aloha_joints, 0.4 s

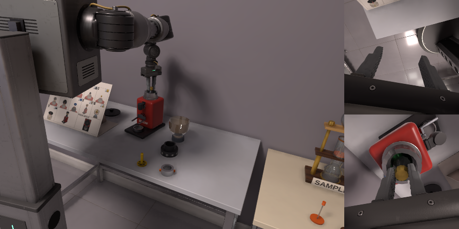R joints 88 9 -109 47 -74 11 77, 656 -198 253, 0 -1 -100, -80 61 -1, 23. L joints 111 52 -118 132 -73 3 -53, 400 331 345, 0 0 -100, -65 -76 0, 66. Torso joints 912. Base. Camera -619 -575 703, 89 17 -42, 22 -97 6
[1.939, 0.904, -2.053, 2.297, -1.279, 0.047, -0.933, 0.60, 1.536, 0.166, -1.909, 0.829, -1.298, 0.196, 1.347, 0.21, 0.912, 0.000, 0.000, 0.000]

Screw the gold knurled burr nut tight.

[1.943, 0.904, -2.052, 2.296, -1.280, 0.052, -0.933, 0.60, 1.544, 0.162, -1.937, 0.832, -1.280, 0.227, 2.291, 0.00, 0.910, 0.000, 0.000, 0.000]
